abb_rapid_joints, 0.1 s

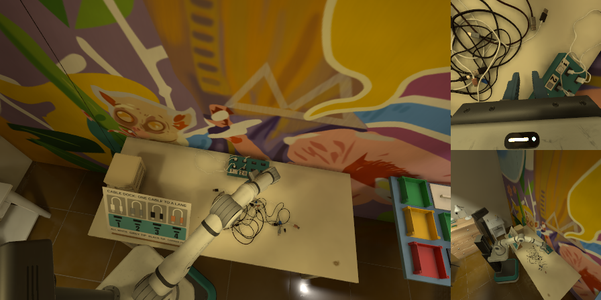R joints 6 61 66 23 65 0, 716 8 846, -13 37 -92, 33 89 31, 22. Torso joints 511. Base. Camera 173 -166 2194, 41 26 -87, 62 -78 6
MoveAbsJ [6.1,61.0,65.6,22.6,65.4,0.0], vmax, fine, tool0;
g_MoveTo 22.3;
Set_torso [510.7];
Set_base [0.0,0.0,0.0];

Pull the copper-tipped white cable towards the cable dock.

MoveAbsJ [9.5,63.6,62.3,24.2,76.3,9.8], vmax, fine, tool0;
